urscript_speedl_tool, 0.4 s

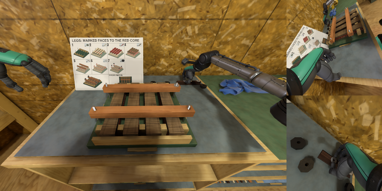R 286 334 566, 0 100 0, -6 0 100, 9, tips 18 29 107, 18 63 108, 6 44 68, -10 40 61, -21 40 55. L -390 183 283, 0 100 0, -90 0 -44, 55, tips 15 -12 124, 21 -82 126, 4 -81 125, -13 -82 122, -28 -84 109. Base. Head 0 26. Camera 741, 0 63 78, 100 0 0

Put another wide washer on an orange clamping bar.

speedl(in_tool([0.001, 0.000, -0.071, 0.00, 0.00, 0.00]), a=5) # right
rq_move(255) # right
set_thumb([0.000, 0.000, 0.000]) # right
set_index([0.000, 0.000, 0.000]) # right
set_middle([0.000, 0.003, -0.005]) # right
set_ring([0.001, 0.002, -0.004]) # right
set_little([-0.001, 0.004, -0.007]) # right
speedl(in_tool([0.000, 0.000, 0.000, 0.00, 0.00, 0.00]), a=5) # left
rq_move(110) # left
set_thumb([0.000, 0.000, 0.000]) # left
set_index([0.000, 0.000, 0.000]) # left
set_middle([0.000, 0.000, 0.000]) # left
set_ring([0.000, 0.000, 0.000]) # left
set_little([0.000, 0.000, 0.000]) # left
set_base([0.000, 0.000, 0.000])
set_head([0.00, 0.00])
